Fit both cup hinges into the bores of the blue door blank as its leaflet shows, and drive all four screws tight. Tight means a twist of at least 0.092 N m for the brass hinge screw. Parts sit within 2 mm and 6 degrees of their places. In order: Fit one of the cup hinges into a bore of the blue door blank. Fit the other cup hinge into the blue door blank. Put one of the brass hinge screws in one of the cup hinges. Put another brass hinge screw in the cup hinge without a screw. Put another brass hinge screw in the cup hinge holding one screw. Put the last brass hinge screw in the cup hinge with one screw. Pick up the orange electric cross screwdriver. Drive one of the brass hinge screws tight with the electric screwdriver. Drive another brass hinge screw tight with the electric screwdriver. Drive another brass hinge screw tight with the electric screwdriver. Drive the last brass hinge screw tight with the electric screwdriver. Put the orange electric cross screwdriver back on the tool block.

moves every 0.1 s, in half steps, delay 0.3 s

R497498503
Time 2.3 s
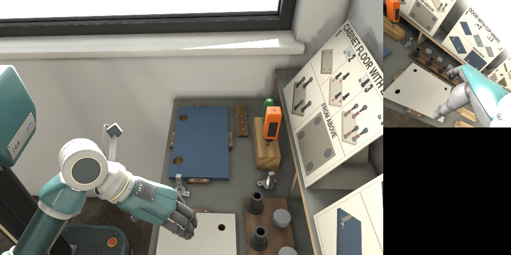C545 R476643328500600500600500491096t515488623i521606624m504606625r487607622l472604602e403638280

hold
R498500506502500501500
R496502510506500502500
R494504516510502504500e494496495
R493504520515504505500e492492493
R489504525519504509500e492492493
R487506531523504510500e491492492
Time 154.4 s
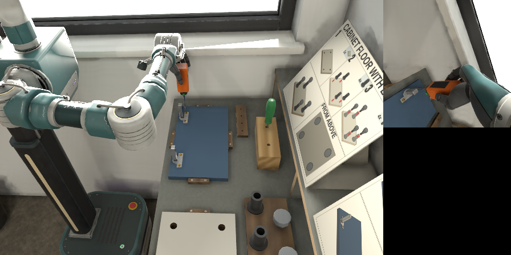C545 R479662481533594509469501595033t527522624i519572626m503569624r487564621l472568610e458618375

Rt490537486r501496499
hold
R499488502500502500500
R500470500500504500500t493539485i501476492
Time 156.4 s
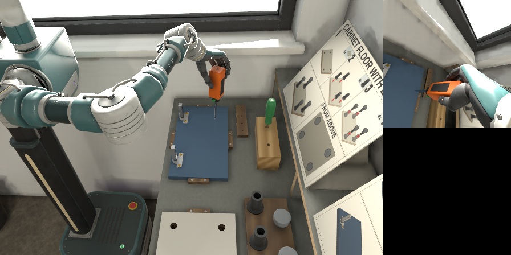C545 R510651458529594482550501586036t516520625i520570625m504570625r487570622l472568610e454606369

R550488467500538497500t496540485r501491497e504492517
R550488467500538497500e506494521
R549490465498538499500e507496525
R549490465498538499500e508496528
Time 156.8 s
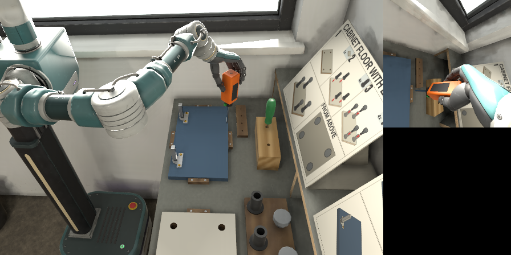C545 R520650450524594475570501571036t516520625i520570625m504570625r487570622l472568610e455603371

R549490465498538499500e508496531
R550490464498540499500e508500533
R550490464498540499500e510500540
R549490465498538499500t500540485i500480493r501491497e509500545
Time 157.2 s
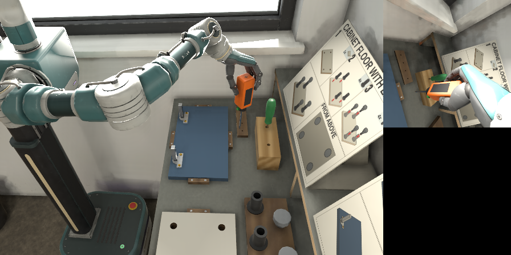C545 R532648441515594468589501546036t514520625i521570625m504571625r488571622l472568610e456602376

R549488465498538499500e509504550
R550488464498538499500e510508559
R549496465498536499500e509510566
R543504469498534499500e509522572
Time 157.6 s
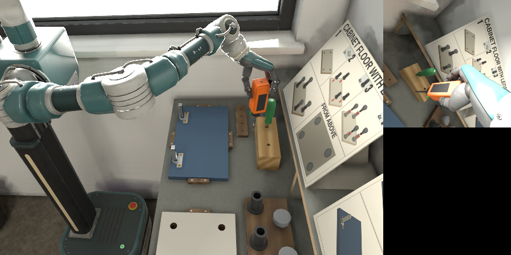C545 R542646433506594465598501519036t514519625i521570625m504571625r488571621l472568610e458601383

R528510480498526499500e507530559
R511516491498514499500
R498514499
R497506500
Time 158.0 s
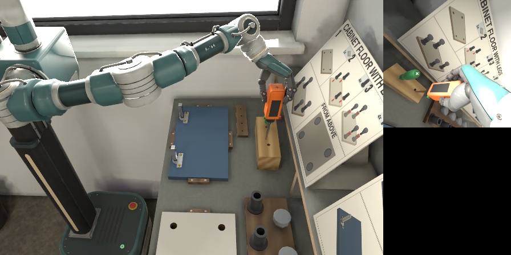C545 R552646425496593465600501492036t514519625i521570625m504571625r488571621l472568610e460604396

R496500502t501540485i499480494m501489497r500492498
hold
hold
hold
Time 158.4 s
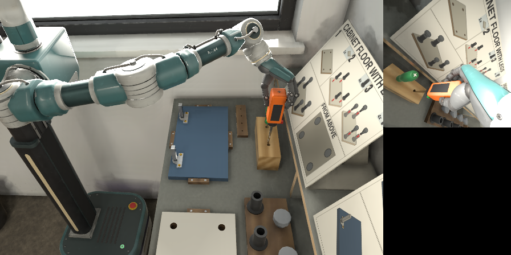C545 R553649424495593464599501489036t514519625i521570625m504571625r488571621l472568610e460607399

hold
Rt502540485m500489496
hold
hold
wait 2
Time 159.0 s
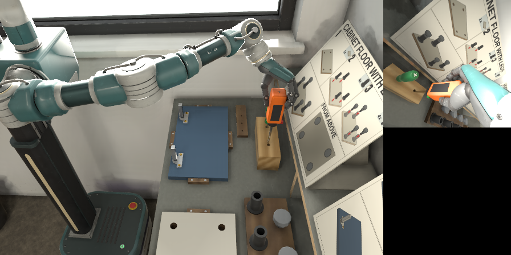C545 R553649424496593464599501489036t514520625i521570625m504571625r488571621l472568610e460607399

R494496500
hold
hold
Rt503540485
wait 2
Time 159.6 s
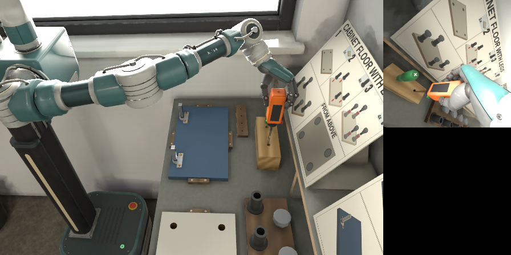C545 R553649424496593464599501489036t514520625i521570625m504571625r488571621l472568610e460607398

R496500507500500497500
R495504509498500496500
R496510507
R497512503498500499500
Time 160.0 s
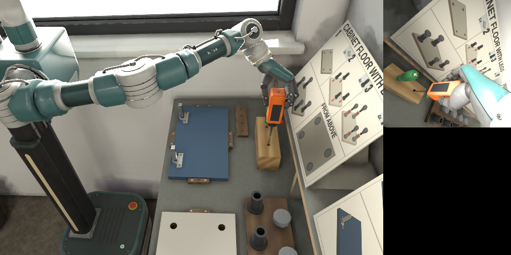C545 R553649424496593464599501489036t516520625i521570625m504571625r488571621l472568610e460607398

R496514502
R496514502
R496508502
hold
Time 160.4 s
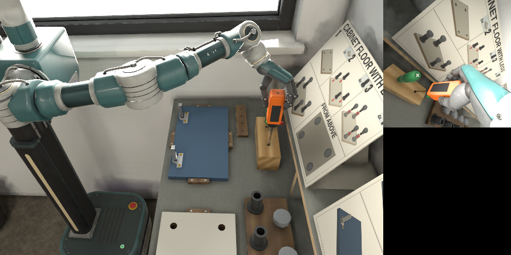C545 R553651425497593464599499489036t516520625i521570625m504571625r488570621l472568610e461608398

R496498502
hold
R496500502
R496510502
R497522503
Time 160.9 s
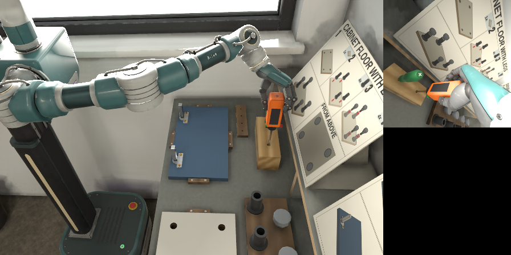C545 R553654425497593464599499489036t516520625i521570625m504571625r488571621l472568610e461609398

R497532503
R497536503
R496534502
R496530502
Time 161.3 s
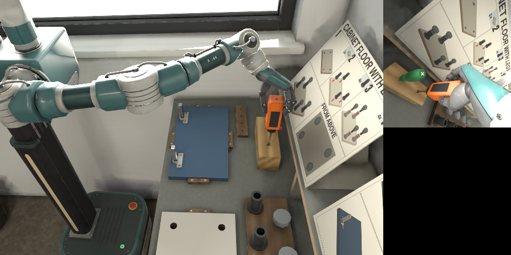C545 R553657425497593464599499489036t516520625i521570625m504571625r488571621l472568610e461610397

R496522502
R496514502t500531491i500484496m500492498r500494498
R497506500t500511498i500495499m500497499r500498499
Rt500499500i500501500m500501500r500501500l500501500
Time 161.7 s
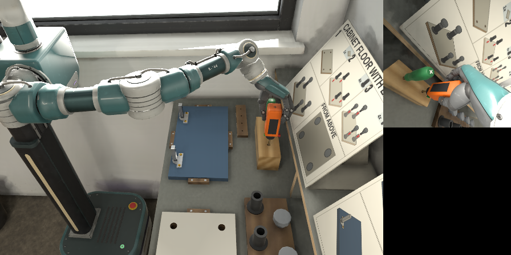C545 R553665425497593464599499489036t516520625i521570625m504571625r488571621l472568610e461614397

Ri500501500m500501500r500502500l500502500
Rt499499500i500502500m500502500r500502500l500503500
R497498503t499499500i500502500m500502500r500503500l500503500
Rt499495499i500505500m500505500r500505500l500507500
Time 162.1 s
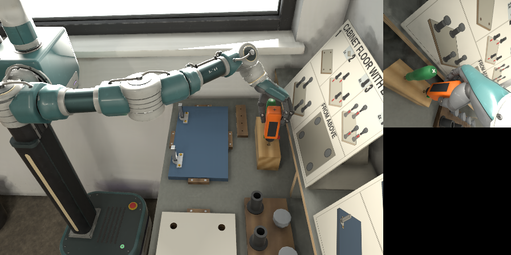C545 R553667425497593464599499489039t517517625i521572625m504572625r488571621l472568610e461616397

Rt499491499i500510500m500511500r500511501l501513500
R496500502t499489500i500514500m500514500r500514501l501515500
Rt500493500i500509500m500509500r500509500
Rt500497500
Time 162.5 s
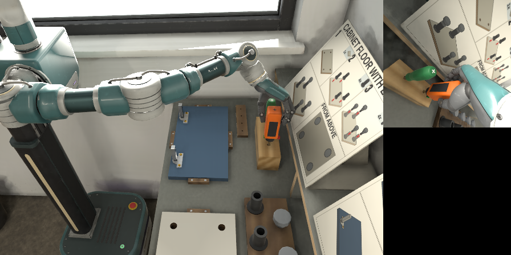C545 R553666425497593463599498489047t516514624i521576626m504576625r488576621l472575610e461616397

Rr500501500l500502499
hold
Rt500501500
Rl500501500
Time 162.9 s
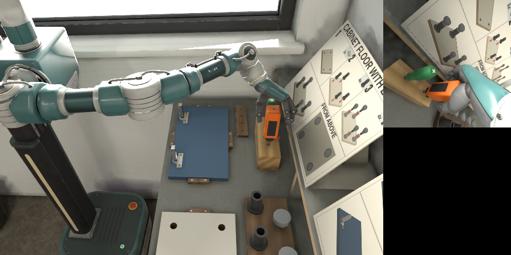C545 R553667425497593464599498489067t515506624i521587626m504587625r487587621l473588610e461616397

hold
hold
R496482502t500495500i500506500m500506500r500505500l500504498
R496460502t500493500i500507500m500507500r500507500l500506498
R497436503
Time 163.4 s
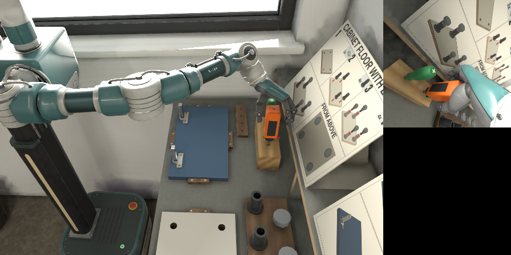C545 R553667425497593464599498489066t515506624i521587626m504587625r487588622l472590609e461616397

R496422502
R490408502
R479406503e491448498
R451426505
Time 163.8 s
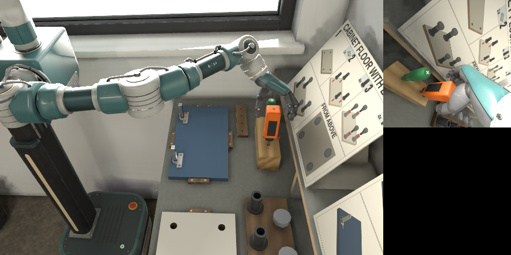C545 R553659425497593464599498489078t515500624i521593626m504594625r487594622l472595607e461612397

R421454506
R404480504
R403494505
R413500509e487486454
